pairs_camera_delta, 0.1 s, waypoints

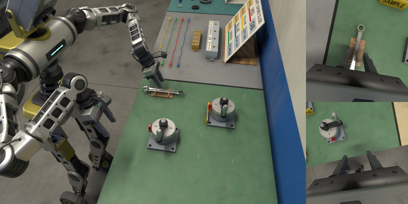R -157 87 922, 41 70 58, -23 70 -68, 58. L 39 -97 1286, 47 69 56, -21 70 -68, 39. Base. Camera 1780, -4 -70 -71

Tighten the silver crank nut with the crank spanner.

R: position x=+0 y=+0 z=+0 rotation rx=-0.1 ry=-0.6 rz=-0.3 | L: position x=+1 y=+22 z=+24 rotation rx=-0.1 ry=+0.4 rz=+0.5 | base forward=+0 left=+0 turn_left=+0.0
